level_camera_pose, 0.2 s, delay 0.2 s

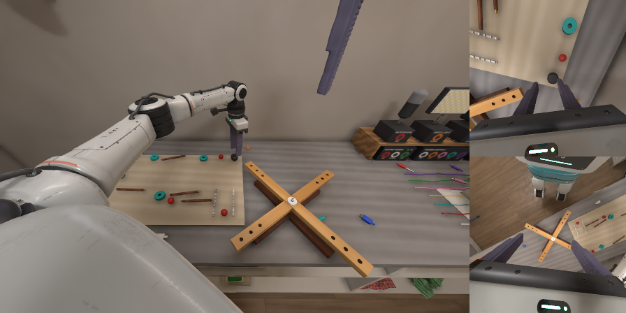R 170 54 165, 0 100 0, -81 0 58, 128. L 5 438 570, 0 100 0, -38 0 92, 50. Base. Head 36 40. Camera 528, 0 64 76, 100 0 0
R542514291500600500419500558128 L501610393500600500462500592050 B500500500 E500500

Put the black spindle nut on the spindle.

L500613396499600501456499590050
